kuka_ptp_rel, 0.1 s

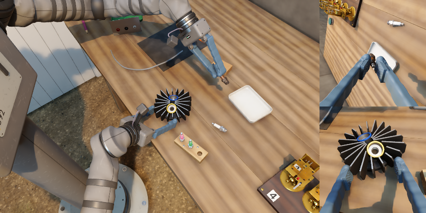R joints 33 29 -74 121 25 -62 -124, 443 84 28, 54 62 -57, 75 -66 0, 79. L joints 43 41 -38 100 -129 74 58, 637 147 153, 45 -60 -66, -47 46 -75, 9. Camera 498 -369 768, -7 56 -83, 99 -6 -12

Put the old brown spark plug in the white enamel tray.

R: GRIP(69.7)
L: PTP_REL {A1 0.45, A2 -0.89, A3 -1.89, A4 -1.99, A5 -0.49, A6 -4.34, A7 -8.10}
L: GRIP(0.0)
